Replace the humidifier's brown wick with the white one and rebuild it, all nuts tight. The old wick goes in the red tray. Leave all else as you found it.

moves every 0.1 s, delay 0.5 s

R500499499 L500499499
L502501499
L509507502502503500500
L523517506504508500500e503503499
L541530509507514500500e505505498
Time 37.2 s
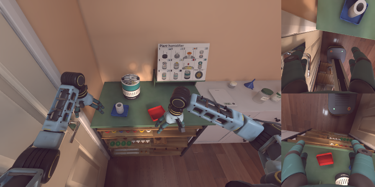C545 R536633322500600500402500481112t519434631i519566631m481566631r481434631e601586283 L427627341500600500598500519112t519566631i519434631m481434631r481566631e420598269 E489545

L561544508509520499500e507507496
L580558502510525496500e510510493
L596571490511528493500e511512491
L607581472510530489500e512515488
L612586451509531485500e512517485
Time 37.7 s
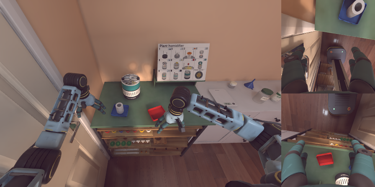C545 R536633322500600500402500481112t519434631i519566631m481566631r481434631e601586283 L430629342500600501599500516112t519566631i519434631m481434631r481566631e421598269 E489545

R499500498 L609587430506530482500e511517483
L600583413503527480500e509516483
L585576401500524480500e508515483
L567566398498520480500e506514483
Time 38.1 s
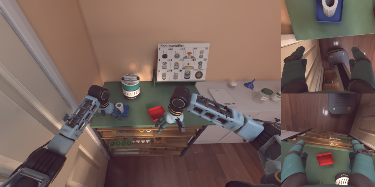C545 R536633322500600500402500481112t519434631i519566631m481566631r481434631e601586283 L455647345503599511599498489112t519566631i519434631m481434631r481566631e424601268 E489545

L550553403497516482500e504512484
L534540416496512485500e503509487
L522528434496508489500e502506490
L512517456497505493500e502504494
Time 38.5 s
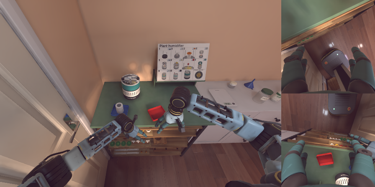C545 R536633322500600500402500481112t519434631i519566631m481566631r481434631e601586283 L493677325525596514588484454112t519566631i519434631m481434631r481566631e428607263 E489545

L505508476498503496500e501502497
L501503490
hold
hold
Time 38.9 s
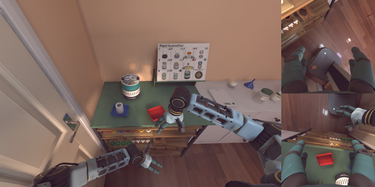C545 R536633323500600500402500481112t519434631i519566631m481566631r481434631e601586283 L514697293545589505571467438112t519566631i519434631m481434631r481566631e431611258 E489545

hold
hold
hold
L499498498
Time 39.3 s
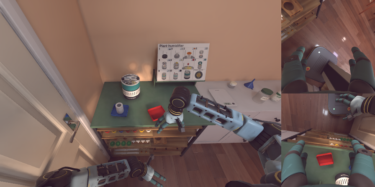C545 R536633323500600500402500481112t519434631i519566631m481566631r481434631e601586283 L518702282551586500566461436112t519566631i519434631m481434631r481566631e431612256 E489545

hold
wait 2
R499499499
R498499503502499500500
R495497513508498502500
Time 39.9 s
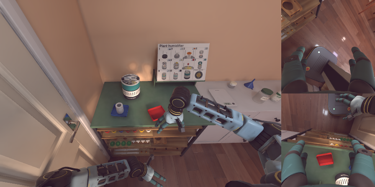C545 R536633323500600500402500481112t519434631i519566631m481566631r481434631e601586283 L518702281551586500566460436112t519566631i519434631m481434631r481566631e431612256 E489545

R490493530518495503500e500495504
R485485549529491505500e501491506
R479473566540486506500e502487508
R472455579551479506500e502485508
R465433584560473504500e503481509
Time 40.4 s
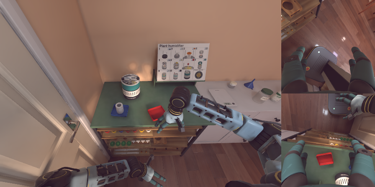C545 R536633323500600501402500480112t519434631i519566631m481566631r481434631e601586283 L518702281551586500566460436112t519566631i519434631m481434631r481566631e431612256 E489545

R458410579568467501500e504477509
R453392564572463498500e506474508
R450384541573459495500e507471507
R449390515569456490500e507468506
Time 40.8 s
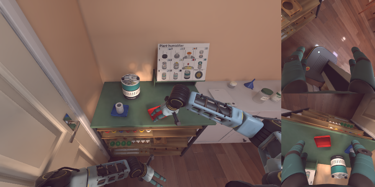C545 R530627342492594534405503470112t519434631i519566631m481566631r481434631e601584285 L518701281551586500566460436112t519566631i519434631m481434631r481566631e431612256 E489545

R452411490562453484500e508467503
R459443473552452476500e509467500
R472478465542454468500e509470497
R488509466531460460500e509473495
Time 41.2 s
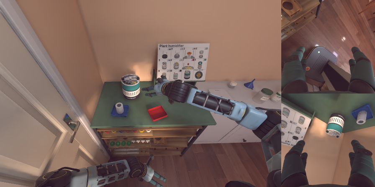C545 R515596370467545583422536449112t519434631i519566631m481566631r481434631e601577289 L518702281551586500566460436112t519566631i519434631m481434631r481566631e431612256 E489545

R505532473522468455500
R521543483515476455500
R531544491510483458500
R535538498506489464500
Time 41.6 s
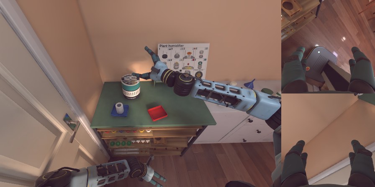C545 R499566368426499568461583459112t519434631i519566631m481566631r481434631e604564291 L518702281551586500566460436112t519566631i519434631m481434631r481566631e431612256 E489545

R531529501503494472500
R521518501501498482500
R510509500
hold
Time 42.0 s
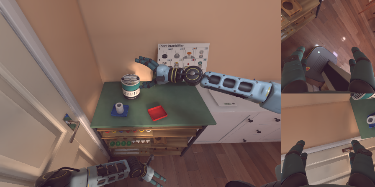C545 R500577359412526539520596480112t519434631i519566631m481566631r481434631e607556289 L518701281551586500566460436112t519566631i519434631m481434631r481566631e431612256 E489545

hold
R499499499
hold
hold
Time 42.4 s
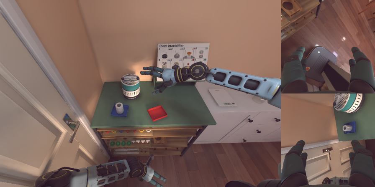C545 R510587359421550535549586486112t519434631i519566631m481566631r481434631e609551287 L517701281551586500566460436112t519566631i519434631m481434631r481566631e430612256 E489545

hold
R499498497
R498498497
hold
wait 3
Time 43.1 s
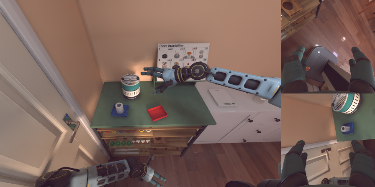C545 R511587359422552535550585486112t519434631i519566631m481566631r481434631e609551287 L517701281551586500566460436112t519566631i519434631m481434631r481566631e430612256 E489545

L500499501501500500500
L500498507504500499500
L501495519509500498500
L502490534516501497500
L502484550523502496500
L502476563530503496500
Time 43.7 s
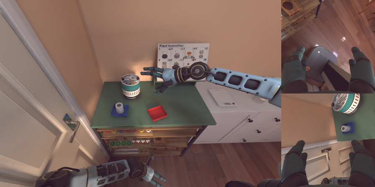C545 R511587359422552535550585486112t519434631i519566631m481566631r481434631e609551287 L517701281551586500566460436112t519566631i519434631m481434631r481566631e430612256 E489545

L502468573537504496500
R499499498 L501458579542506496500
L499449580546508497500
L496441577549511499500e500500500
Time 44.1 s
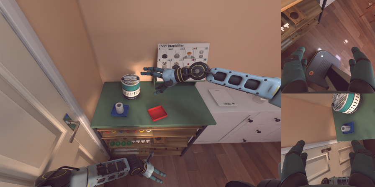C545 R511587359422552535550585486112t519434631i519566631m481566631r481434631e609551287 L518699289553584510565467431112t519566631i519434631m481434631r481566631e430612256 E489545

L493437570550513501500e500499501
L491437561550516505500e500499501
L490441549549518509500
L488449538546520514500e501501499
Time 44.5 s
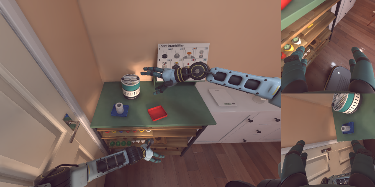C545 R511587359422552535550585486112t519434631i519566631m481566631r481434631e609551287 L519688315558571540559497419112t519566631i519434631m481434631r481566631e431611257 E489545

L485459528542520518500e501501499
L483472520537520522500e501500500
L480485515531519524500e501500500
L477496512526518526500e501500501
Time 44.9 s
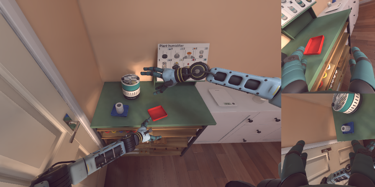C545 R511587359422552535550585486112t519434631i519566631m481566631r481434631e609551286 L517666340566542562544545423112t519566631i519434631m481434631r481566631e430610258 E489545

L475505509520515526500e501500501
L473510507516513525500e500499501
L473513506511510523500e500499501
L475513504508508520500e500499502
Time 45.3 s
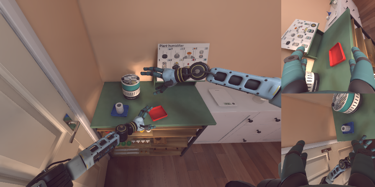C545 R511587359422552535550585486112t519434631i519566631m481566631r481434631e609551286 L513653350574527561513585448112t519566631i519434631m481434631r481566631e430610259 E489545

L480511503505505516500e500499502
L485507501503503511500e500498502
L491504500e501499501
L496501499
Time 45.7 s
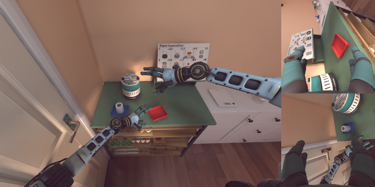C545 R511587359422552535550585486112t519434631i519566631m481566631r481434631e609551286 L504654354576536555477593471112t519566631i519434631m481434631r481566631e429610259 E489545

L499500499500500501500
hold
hold
hold
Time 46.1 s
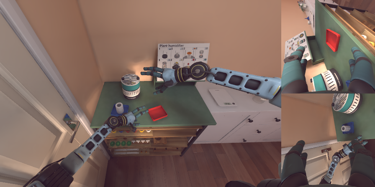C545 R511587359422552535550585486112t519434631i519566631m481566631r481434631e609551286 L498658355572546552459589479112t519566631i519434631m481434631r481566631e429610259 E489545

B503499497
B509497489
B518494478
B528491467
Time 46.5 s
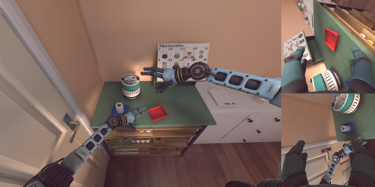C545 R511587359422552535550585486112t519434631i519566631m481566631r481434631e609551286 L497659355571547552457588479112t519566631i519434631m481434631r481566631e429610259 E489545

L501501502500500500500 B536487457
B543484448
B548482442
L501499499 B551481437
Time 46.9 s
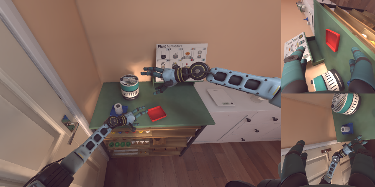C545 R511587359422552535550585486112t519434631i519566631m481566631r481434631e609551288 L498658356571547552458588479112t519566631i519434631m481434631r481566631e429610259 E489545

B553480435
B553480435
B551481438
B548482442
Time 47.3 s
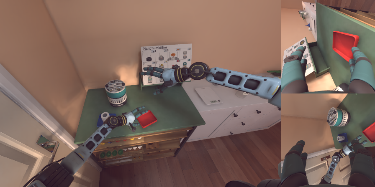C545 R511587359422552535550585486112t519434631i519566631m481566631r481434631e607551287 L498659356571547552458588479112t519566631i519434631m481434631r481566631e429610255 E489545

B543484447
B537487455
B529490465
B520493476
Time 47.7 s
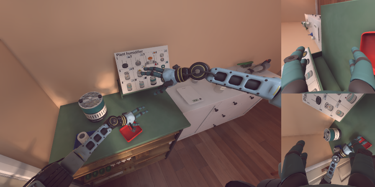C545 R511587359422552535550585486112t519434631i519566631m481566631r481434631e607551286 L497659355571547552458588479112t519566631i519434631m481434631r481566631e428610254 E489545

B510497487
hold
hold
hold
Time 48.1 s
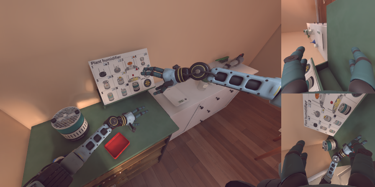C545 R511587358422552535550585486112t519434631i519566631m481566631r481434631e608551284 L497659354571547552457588479112t519566631i519434631m481434631r481566631e428610255 E489545

hold
hold
hold
hold
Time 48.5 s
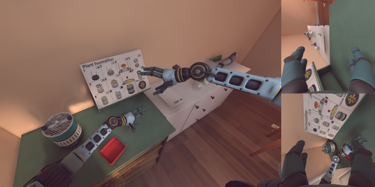C545 R511587358422552535550585486112t519434631i519566631m481566631r481434631e609551285 L497659354571547552458588479112t519566631i519434631m481434631r481566631e428610258 E489545

hold
hold
hold
hold
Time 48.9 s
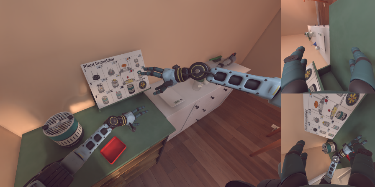C545 R511587359422552535550585486112t519434631i519566631m481566631r481434631e609551286 L497659355571547552458588479112t519566631i519434631m481434631r481566631e429610259 E489545

R499499499500500499500 L500497499
R498493498502502493500 L499485498
R497487497503505486500 L499469498
R497482497505507480500 L499452498
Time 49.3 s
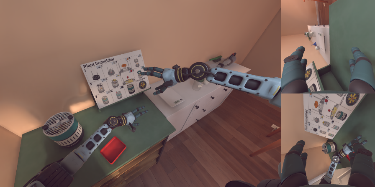C545 R511587359422552535550585486112t519434631i519566631m481566631r481434631e609551287 L497659355571547552458588479112t519566631i519434631m481434631r481566631e429610259 E489545

R497480497506508478500 L499441498
R497480498506508478500 L499435499
R498481498506509478500 L500435499
R499481499507509478500 L500442499
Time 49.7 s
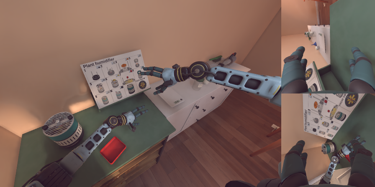C545 R511586358424554536553583486112t519434631i519566631m481566631r481434631e608550286 L497656355571547553458588479112t519566631i519434631m481434631r481566631e428610258 E489545

R498481499507509478500 L500452499
R497481498507508478500e473471513 L500469499
R496483497506507480500
R497488497504505486500
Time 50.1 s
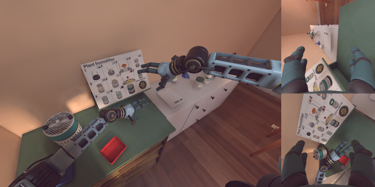C545 R511580358444569546571568486112t519434631i519566631m481566631r481434631e606542289 L497637355571547553457588479112t519566631i519434631m481434631r481566631e420607260 E489545

L499499498
R500497499
R501499499
hold
